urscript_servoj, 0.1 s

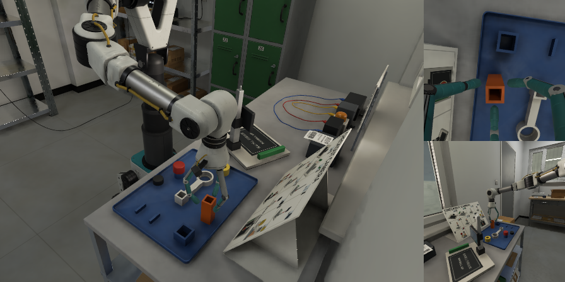R joints 75 42 -86 48 -95 77 24, 665 -369 827, 0 0 -100, -95 31 0, 53, tips 0 -33 199, 28 16 199, -29 17 200. Torso joints 397. Base. Camera 995 -804 1407, -50 65 -56, 77 64 6
servoj([1.3117, 0.7318, -1.5005, 0.8403, -1.6576, 1.3491, 0.4225])
rq_move(178)
set_thumb([0.000, -0.033, 0.199])
set_index([0.028, 0.016, 0.199])
set_middle([-0.029, 0.017, 0.200])
set_torso([0.397])
set_base([0.000, 0.000, 0.0000])

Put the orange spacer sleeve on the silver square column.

servoj([1.2759, 0.7091, -1.5005, 0.7973, -1.6589, 1.3084, 0.4043])
set_index([0.028, 0.017, 0.199])
